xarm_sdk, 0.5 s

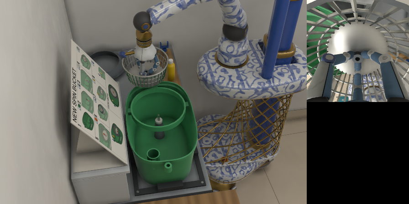R 488 179 259, 1 0 -100, -40 -92 0, 18, tips 0 -17 144, 15 9 144, -15 9 144. Base. Camera 592 1432 1386, -7 -69 -72, -99 14 -4
arm.set_servo_cartesian([488.4, 179.2, 259.5, -179.8, -0.5, -23.3])
arm.set_gripper_position(110)
arm.move_thumb(0.0, -17.5, 144.5)
arm.move_index(14.7, 8.6, 144.2)
arm.move_middle(-14.9, 8.5, 144.0)
base.move(0.0, 0.0, 0.0)

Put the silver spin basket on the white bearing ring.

arm.set_servo_cartesian([464.2, 290.7, 233.1, -179.7, -0.2, -23.3])
arm.set_gripper_position(22)
arm.move_thumb(0.0, 0.4, 134.6)
arm.move_index(-8.0, -4.8, 129.2)
arm.move_middle(7.6, -4.3, 129.4)
